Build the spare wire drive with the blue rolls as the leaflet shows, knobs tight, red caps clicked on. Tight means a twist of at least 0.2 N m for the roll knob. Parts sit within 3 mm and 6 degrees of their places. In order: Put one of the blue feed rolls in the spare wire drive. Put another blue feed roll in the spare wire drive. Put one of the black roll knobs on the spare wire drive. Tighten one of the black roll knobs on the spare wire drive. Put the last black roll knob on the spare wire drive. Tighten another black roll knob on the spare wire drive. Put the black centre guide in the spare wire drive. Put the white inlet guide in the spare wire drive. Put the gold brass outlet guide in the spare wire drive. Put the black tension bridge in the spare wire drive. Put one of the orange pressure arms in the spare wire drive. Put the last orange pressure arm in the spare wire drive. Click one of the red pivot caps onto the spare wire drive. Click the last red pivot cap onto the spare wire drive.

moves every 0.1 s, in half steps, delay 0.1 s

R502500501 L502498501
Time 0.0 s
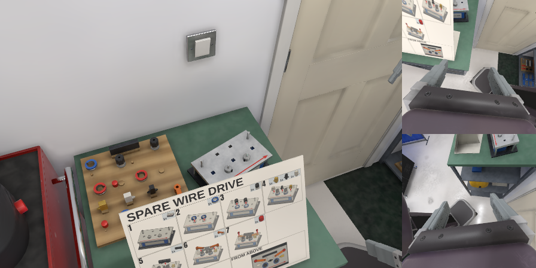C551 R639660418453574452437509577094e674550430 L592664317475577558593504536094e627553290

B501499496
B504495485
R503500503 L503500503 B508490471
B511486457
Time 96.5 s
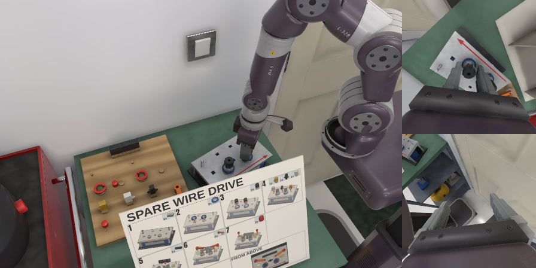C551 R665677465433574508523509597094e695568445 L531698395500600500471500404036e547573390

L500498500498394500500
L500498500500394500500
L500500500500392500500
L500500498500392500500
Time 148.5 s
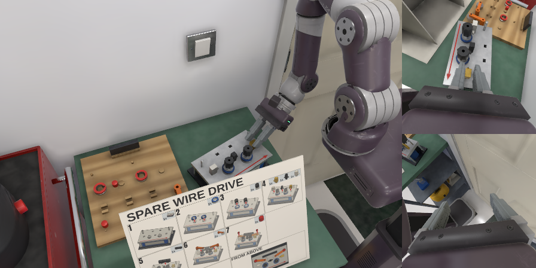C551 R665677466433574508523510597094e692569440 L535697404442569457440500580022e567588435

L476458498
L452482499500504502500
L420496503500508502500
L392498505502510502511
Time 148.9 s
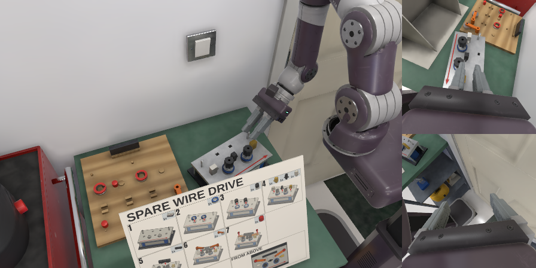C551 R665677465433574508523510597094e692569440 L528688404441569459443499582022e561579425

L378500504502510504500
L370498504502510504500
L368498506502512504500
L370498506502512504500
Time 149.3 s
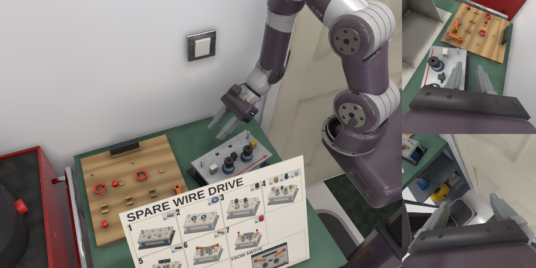C551 R665677465433574508523510597094e692569440 L500688405438569464448498586033e545581416

L370496506502512506500
L368496506502512506500
L366498504502512504500
L366500504504512504500
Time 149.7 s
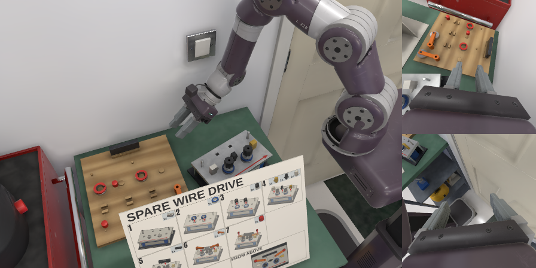C551 R665677465433574508523510597094e692569440 L472688407433568470455496589033e533586409

L370512506504512504500
L376530506502512506500
L398548504
L424560503502506504500
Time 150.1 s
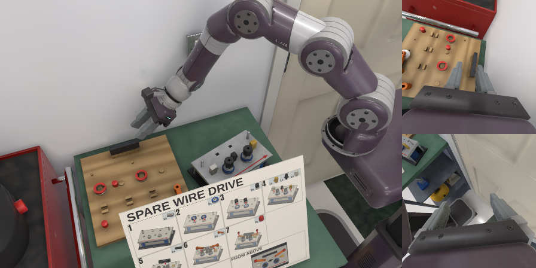C551 R665677465433574508523509597094e692569440 L444693408430567476462494592033e521601406

L458550503
L482530501
L496512502
hold
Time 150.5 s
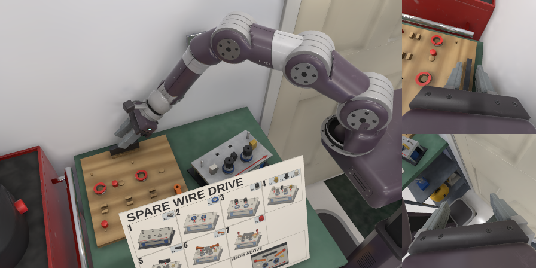C551 R665677465433574508523509597094e692569440 L435703408429567477464493593033e517609406

hold
hold
L502498498
hold
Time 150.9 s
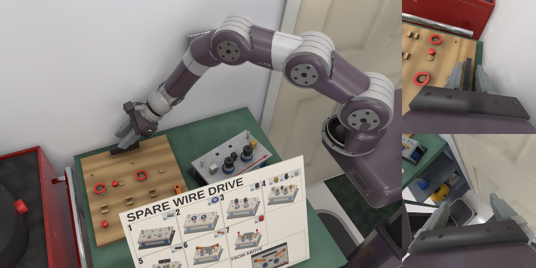C551 R665677465433574508523509597094e692569440 L435703408429567478464493593033e517610406

hold
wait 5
L504496500
hold
hold
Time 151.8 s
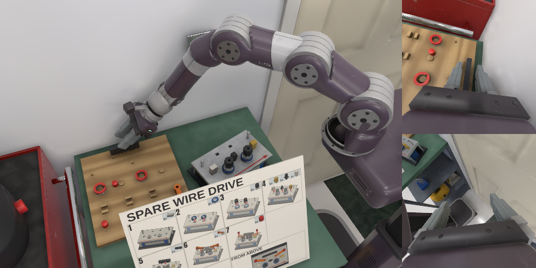C551 R665677465433574508523509597094e692569440 L436703408429567478464493593033e517610406

hold
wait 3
L502504500
L502514498
L500522498
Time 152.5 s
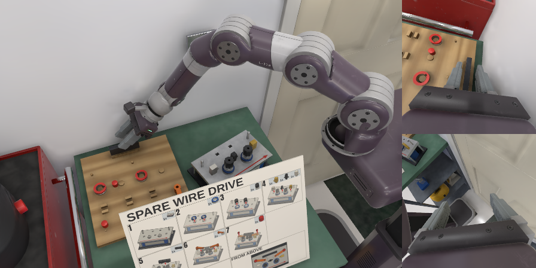C551 R665677465433574508523509597094e692569440 L436705408429567478464493593033e517611406

L500522498
L502516498
L502508498
hold
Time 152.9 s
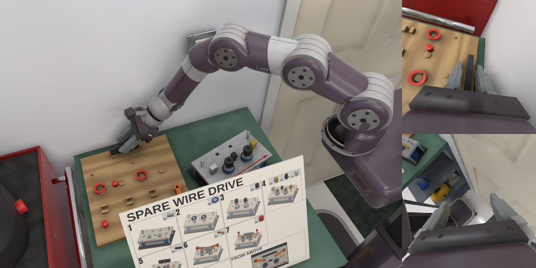C551 R665677465433574508523509597094e692569440 L435709408429567478464493593033e516615406

L504498500
L504498500500500500467
hold
hold
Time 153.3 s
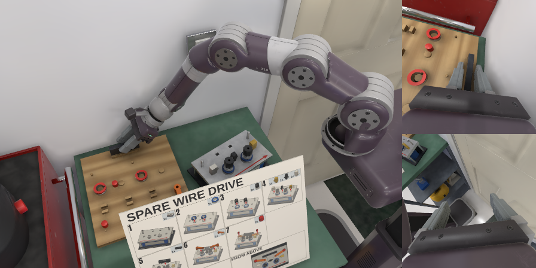C551 R665677465433574508523509597094e692569440 L435709408429567478464493593015e516615406

hold
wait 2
L502484500
L504466500
L514440497
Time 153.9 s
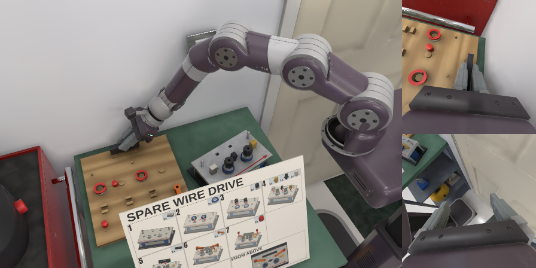C551 R665677465433574508523509597094e692569440 L436708408429567478464493593014e516614406

L532424496500496500500
L558438494498492500500
L580464491496490498500
L602484490496488498500
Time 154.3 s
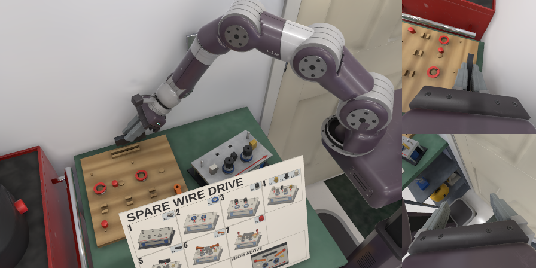C551 R665677465433574508523509597094e692569440 L447695407430567474460494592014e523599407

L616492489496486498500
Re500500498 L622496488496486498500e536464528
L624496488496486498500
L621496486496486498500
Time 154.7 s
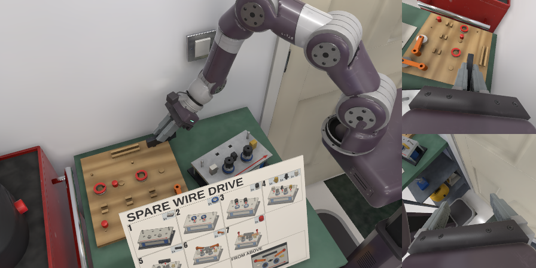C551 R665677465433574508523510597094e692569440 L469694405433567467453496588014e529592411

L623498486496486498500
L623498486498486498500
L619498487498486498500
L605496487496490500500
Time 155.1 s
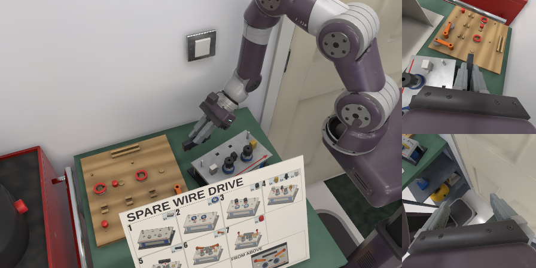C551 R665677465433574508523510597094e692569440 L499694403438567459444498583014e542587420

L588496491496492500500
L562498492
L538498494
L518498495
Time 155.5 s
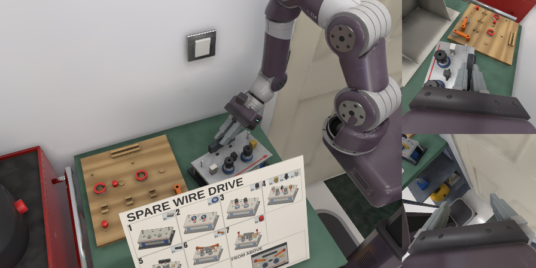C551 R665677466433574508523510597094e692569440 L513694401440567456441500581014e550587425

hold
hold
hold
hold
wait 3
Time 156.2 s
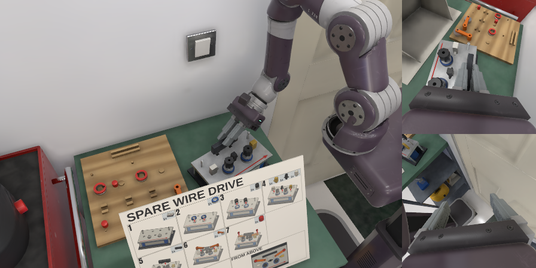C551 R665677465433574508523510597094e692569440 L513695401440567456441500581014e550587425

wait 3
L500498500
hold
L502498500
hold
L502498498
hold
hold
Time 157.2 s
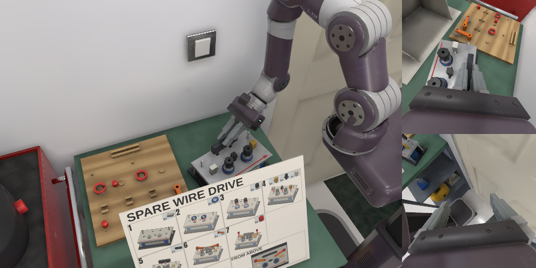C551 R665677465433574508523510597094e692569440 L513695401440567456441500581014e550587425

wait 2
L500498498500498500500
L500502498
L502504498
L502506498
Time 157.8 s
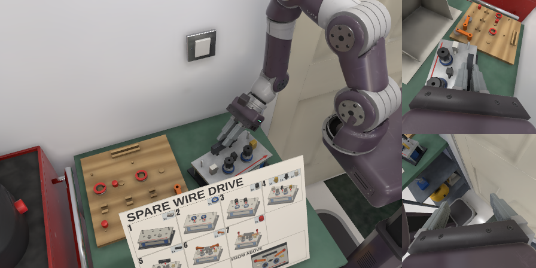C551 R665677465433574508523510597094e692569440 L513695401440567455440500580014e550588425

L500504498
L500504498
L502504500
L502504500
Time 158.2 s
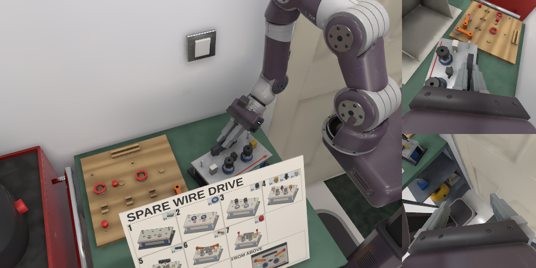C551 R665677465433574508523510597094e692569440 L513697401440567455440500580014e549590426

L502504500
L502506498
L502506498
L502504500
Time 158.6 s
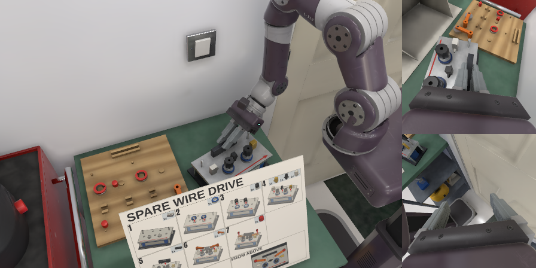C551 R665677465433574508523510597094e692569440 L513699401440567455440500580014e548591427

L502502500
hold
hold
hold
L502498500
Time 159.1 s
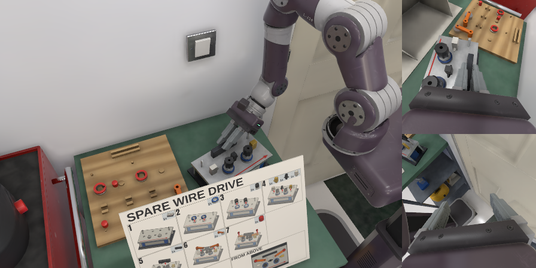C551 R665677465433574508523509597094e692569440 L513699401440567455440500580014e548592427

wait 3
L500498500500500500510
L500498500500500500509
hold
L502500498
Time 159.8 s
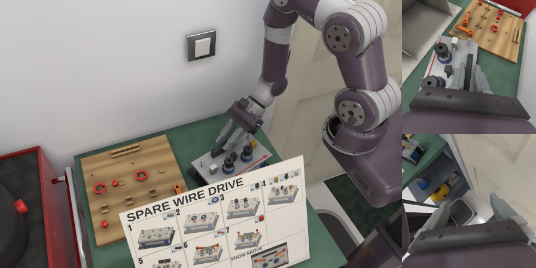C551 R665677466433574508523510597094e692569440 L513699401440567455440500580023e548592427

hold
hold
L500484498
L500470496
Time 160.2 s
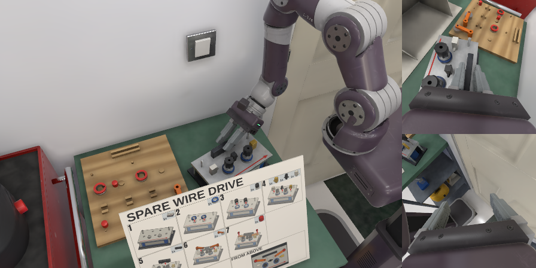C551 R665677466433574508523510597094e692569440 L513699401440567455440500580023e549590426

L493470488502500498500
L483478479502502498500
L464490462504504496500
L446498445506506494512
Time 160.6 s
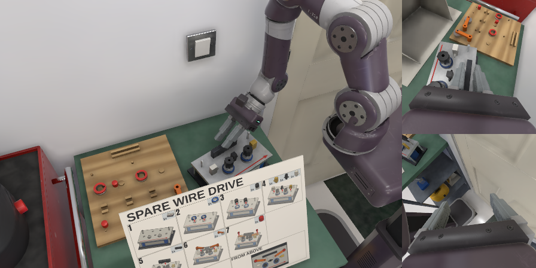C551 R665677466433574508523510597094e692569440 L511694399441568456441500581023e548586422

L431502428505508492500
L423502417507510490500
L418500411507510490500
L418500413507510492500
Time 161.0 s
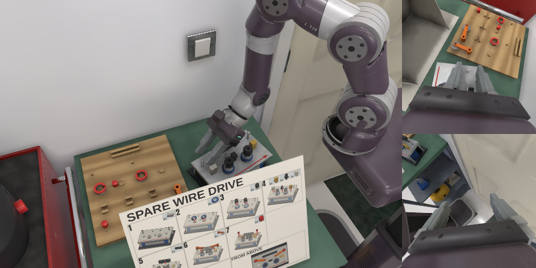C551 R665677466433574508523510597094e692569440 L496694385443574463445500584035e537583403

L419504417505508492500
L425510421506506494500
L440526436504506496500
L457540453502504498500
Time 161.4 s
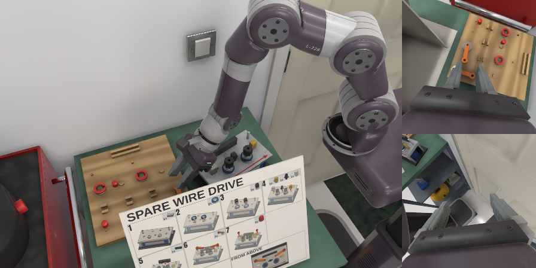C551 R665677465433574508523510597094e692569440 L479696366447579470451500587035e529584382

L474538474
L489526491
L498512498
hold
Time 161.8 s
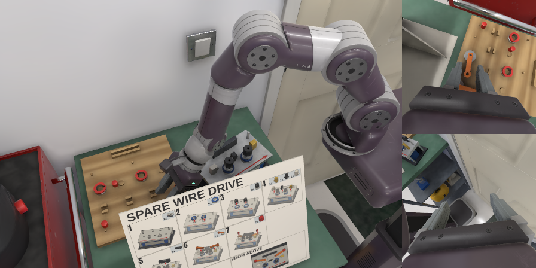C551 R665677465433574508523509597094e692569440 L472704359447580471452500588035e524591377

hold
L502498502
hold
hold
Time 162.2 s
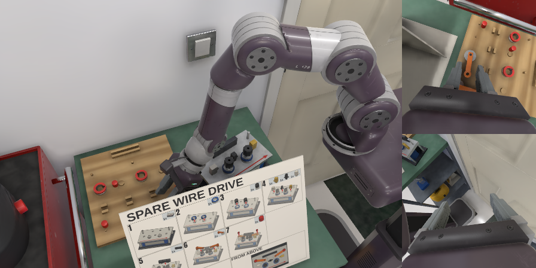C551 R665677465433574508523509597094e692569440 L472704359447580471452500588035e524592377

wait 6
Re493506488 L502506500
L502514500
L500526500
L500534500500502500500
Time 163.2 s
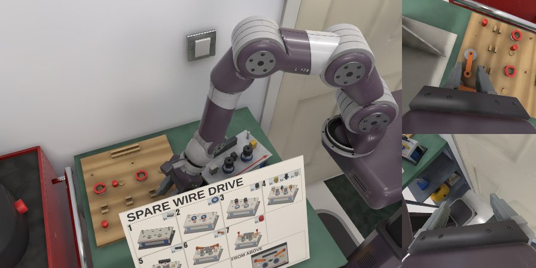C551 R665677465433574508523509597094e691570439 L472706359447580471452500588035e524594377

L502534502
L502526502
L502516500
L502508500500500500500
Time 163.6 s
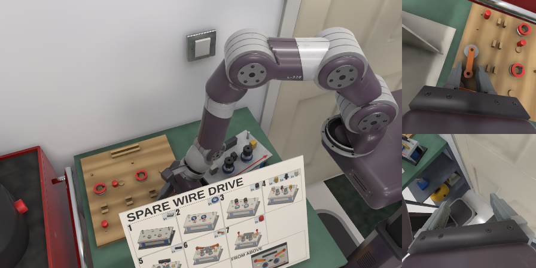C551 R665677465433574508523509597094e691570439 L472714359447580472453500588035e521600376

hold
hold
L502498500500500500466
hold
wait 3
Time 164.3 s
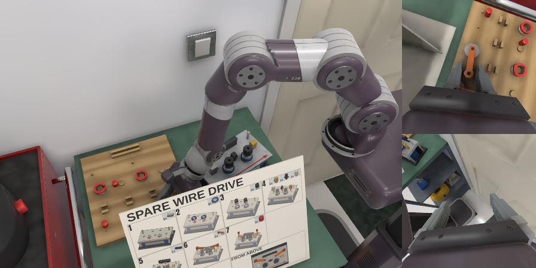C551 R665677465433574508523509597094e691570439 L472715359447580472453500588026e521601376

hold
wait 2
L502480500
L504458502
L513430511500496500500
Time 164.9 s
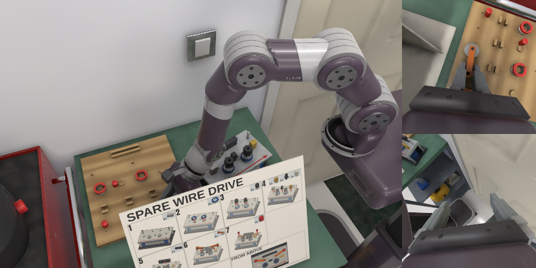C551 R665677465433574508523509597094e691570439 L472713359447580472453500588019e521600376

L530410524500492500500
L553402545500486500500
L572408562498482500500
L587432575498480500500
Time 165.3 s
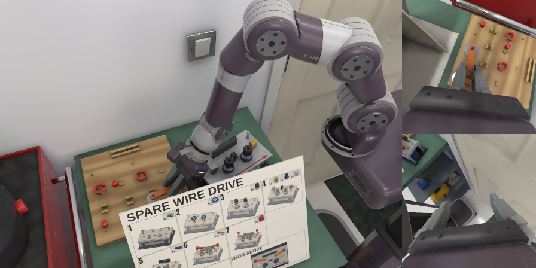C551 R665677465433574509523509597094e691570439 L478696365449580469448500585019e531584382

L595462580500478498500
L597484582500476498500
L595496582500478500500
L597500582500478500500
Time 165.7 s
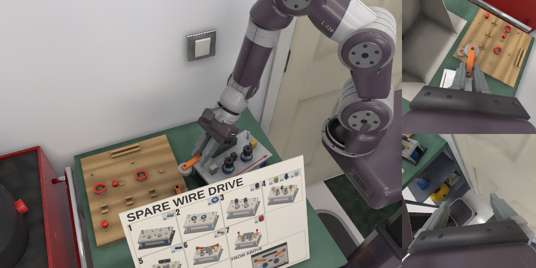C551 R665677465433574508523509597094e691570439 L501685385455580460433500574019e546573402

L599500582500478498500
L597500582500478498500
L591502578500480498500
L574514564500486498500
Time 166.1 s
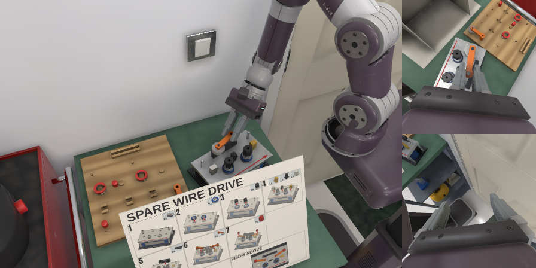C551 R665677465433574508523509597094e691570439 L522685403461579453422500563019e558573418

L555526547502492498500
L532530526502496498500
L513526509
L504516500
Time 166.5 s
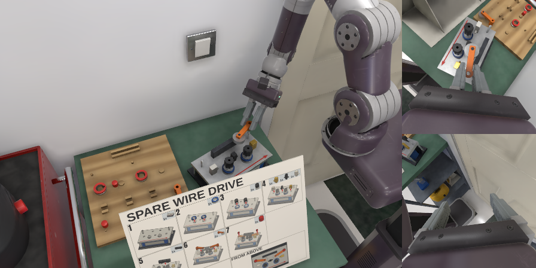C551 R665677466433574508523510597094e691570439 L532691412465580451419500558019e561578426

hold
L502498498
hold
hold
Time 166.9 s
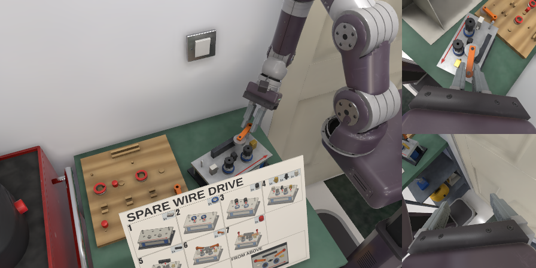C551 R665677465433574508523510597094e691570439 L533692412465580451419500558019e561578426

hold
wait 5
L500500500500496500500
L500502500500492502500
L500504498498492502500
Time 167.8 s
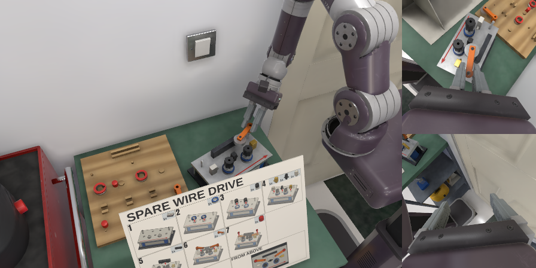C551 R665677465433574508523510597094e691570439 L533692412466580451418500557019e560579427

L500506498
L500506500500498500500
L502504498
L502504498
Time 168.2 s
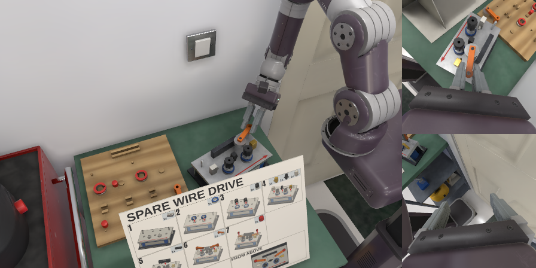C551 R665677466433574508523510597094e691570439 L533694412467580449416500554019e559581428

L500504498
L500506498
L500508498500502500500
L500508500500504500500
